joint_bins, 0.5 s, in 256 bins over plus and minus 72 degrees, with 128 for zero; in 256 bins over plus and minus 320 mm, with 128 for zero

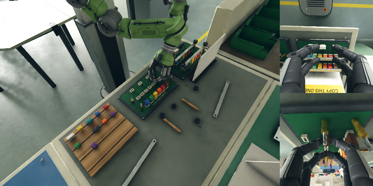R joints -27 15 14 70 93 144 143, 492 -120 910, 0 -53 -85, 100 -1 1, 7, tips 18 -12 145, 18 11 146, -18 6 143, -18 -4 143. L joints -8 -37 79 72 63 -151 -19, 407 150 1014, 0 0 -100, 0 100 0, 32, tips 18 24 147, 18 -24 147, -18 -24 147, -18 24 147. Torso joints 822. Base. Camera 799 -498 1492, -43 37 -82, 72 69 -7

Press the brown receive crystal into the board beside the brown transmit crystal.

128 127 130 128 125 131 125 0 128 128 128 128 128 128 128 128 128 128 128 128 128 128 128 128 128 128 128 63 128 128 128 128 128 128 128 128 128 128 128 128 128 128 128 128
